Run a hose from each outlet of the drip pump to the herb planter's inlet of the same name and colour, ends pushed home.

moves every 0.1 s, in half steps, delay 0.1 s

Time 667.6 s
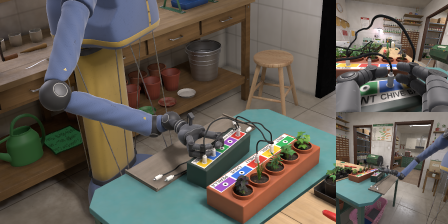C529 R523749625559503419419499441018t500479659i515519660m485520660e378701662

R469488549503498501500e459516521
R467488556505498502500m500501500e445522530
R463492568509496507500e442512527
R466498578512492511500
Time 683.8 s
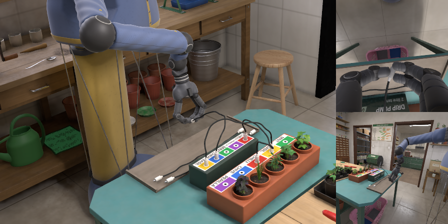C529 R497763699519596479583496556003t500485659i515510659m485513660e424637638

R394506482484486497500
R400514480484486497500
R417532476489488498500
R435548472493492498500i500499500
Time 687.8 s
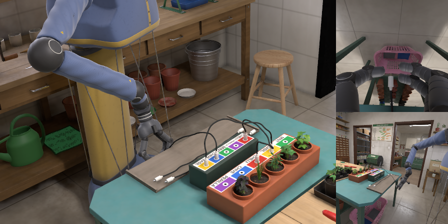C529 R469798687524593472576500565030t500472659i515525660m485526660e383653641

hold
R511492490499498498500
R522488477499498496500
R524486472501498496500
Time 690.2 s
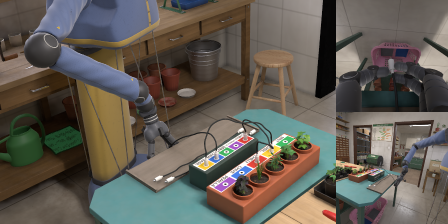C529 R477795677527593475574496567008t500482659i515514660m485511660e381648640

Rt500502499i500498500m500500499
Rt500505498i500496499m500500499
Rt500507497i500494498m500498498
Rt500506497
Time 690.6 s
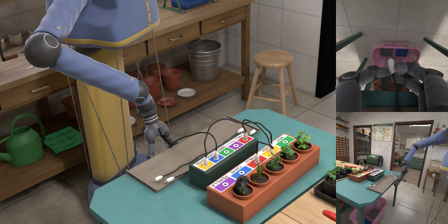C529 R477795677527593475574496567005t500484658i515513660m485509659e381648640

Rt500505498i500494498m500497499
Rt500505498i500493497m500498499
hold
Rt500506498m500498500
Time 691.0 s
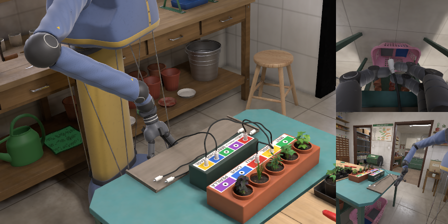C529 R477795677527593475574496567002t500485658i515513660m485506658e381648640

hold
R497494503
R488482515501500502500
R476466530503500501500
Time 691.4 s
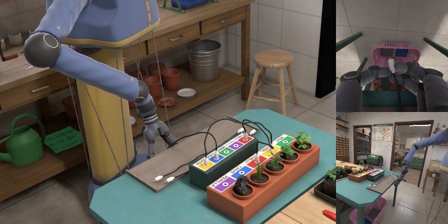C529 R476794678527593476574496567001t500485659i515514660m485505658e380648640

R472452533503500501500
R471442532501500502500
R474430522
R479420512501500502500e457462505
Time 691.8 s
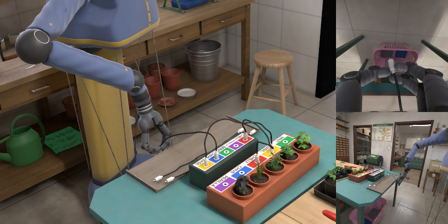C529 R469780685526594477574496567001t500485659i515514660m485505658e372643641

R488410496501498502500e449458505
R499406479500496500500e443458512
R513410457499496498500e437460514
R525416438501494496500e436466518
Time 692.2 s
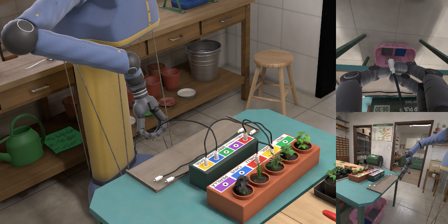C529 R469763680528593478573495569001t500485659i515514660m485505658e361634644

R533420427500492494500
R540416420499490492500
R538418421500490494500
R537424425498490494500
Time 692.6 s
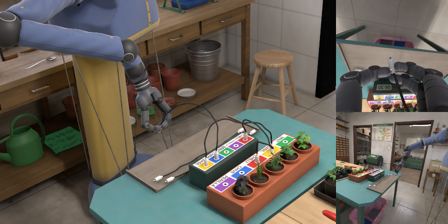C529 R477746663534592481567491573001t500485659i515514660m485505658e350629647

R537422423498492494500
R537424423499492492500
R537424425499492492500
R539424425497490492500
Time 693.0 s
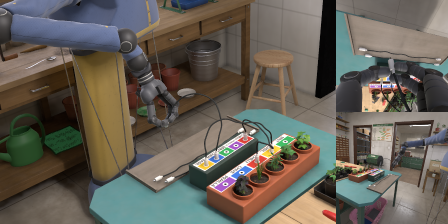C529 R485730646540590483562488578001t500485659i515514660m485505658e346627649

R544426425497490492500
R548432426499490492500
R557440427499488492500
R566448428499488490500
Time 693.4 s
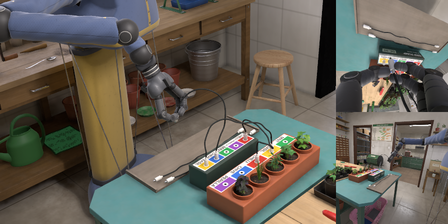C529 R496716629546588486554485583001t500485659i515514660m485505658e349625648

R574458433499488490500
R582470437499486490500
R588482443498484488500
R592492448497486486500
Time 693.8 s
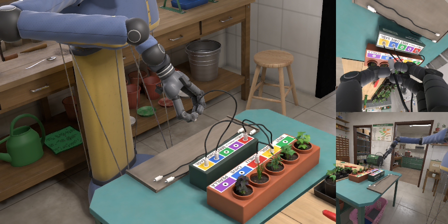C529 R514710615553584492543481588001t500485659i515514660m485505658e362625643

R593498452497486486500
R595506456498486488500
R590522460498486488500
R579540466498486488500
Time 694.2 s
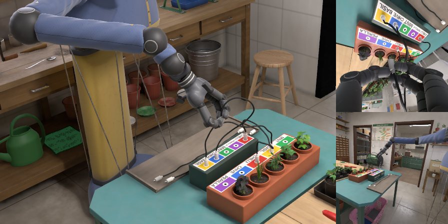C529 R537713603562579499530478593001t500485659i515514660m485505658e379627639

R559560475499490490500
R541576485497492492500e557496493
R526586495497494492500e547498494
R515586499497496492500
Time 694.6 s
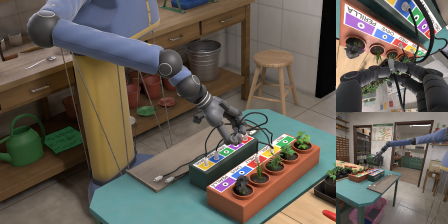C529 R546727600565576503523477595001t500485659i515514660m485505658e391628637

R506590504499496496500
R503580503t500506496i500492497
R501566504499500498500
R499548504
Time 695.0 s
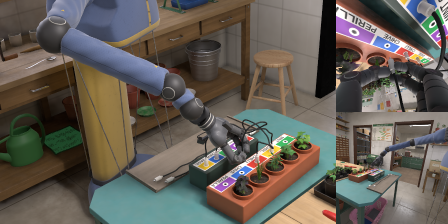C529 R547745600567574504520477595001t500486659i515514661m485505658e396636637

R499522504
hold
hold
hold
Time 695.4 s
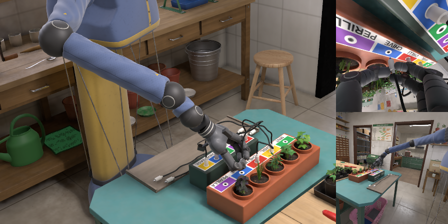C529 R547748600567574504520477595001t500486659i515514661m485505658e396637637

R499498503
R499502503
R498510501502500499500
R498514501504500501500
R498514501e517506500
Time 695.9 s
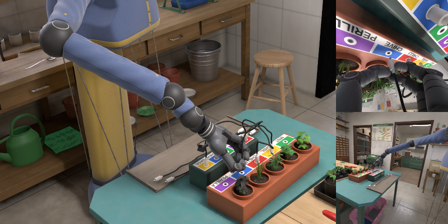C529 R547750600567574505520476595001t500486659i515514661m485505658e397639637

R500508500
hold
hold
hold
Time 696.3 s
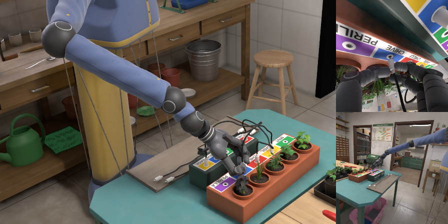C529 R547752599567574505520475595001t500486659i515514661m485505658e398639637

Rt500509495i500490495m500497498
R499498503499500503500t500511494i500488495m500496498
R499504503m500496498
R499508503
R499506503
